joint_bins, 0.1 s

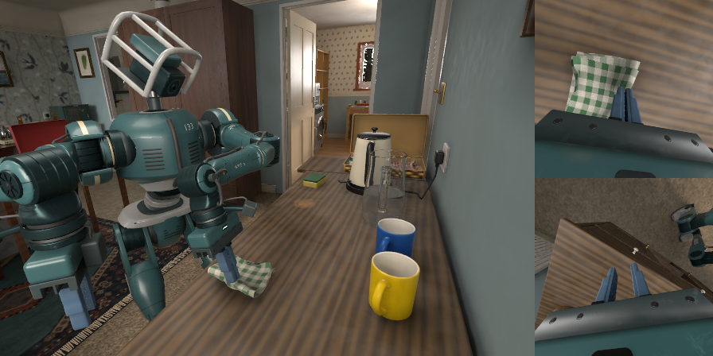R joints 96 51 -87 82 -88 98 -39, 527 -321 108, 1 0 -100, -94 35 -1, 25. L joints 88 -6 -87 63 70 -93 92, 534 -73 42, 25 12 -96, 41 -91 0, 2. Torso joints 321. Base. Camera 954 -315 413, -73 60 -32, 65 76 -4

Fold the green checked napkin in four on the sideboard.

128 128 128 128 128 128 128 57 126 127 127 126 127 130 128 9 128 128 128 128
